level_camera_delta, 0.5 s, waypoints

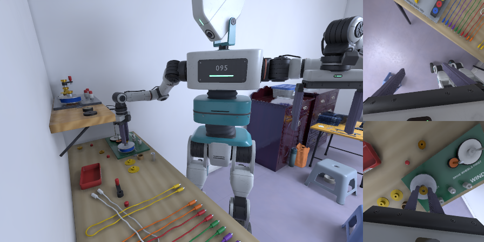R -352 436 969, 0 100 0, 16 0 99, 28. L 412 197 490, 0 100 0, -96 0 28, 128. Base. Camera 515, -1 32 95, 100 3 0

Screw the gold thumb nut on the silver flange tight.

R500500500500557500490 L500500500 B500500500
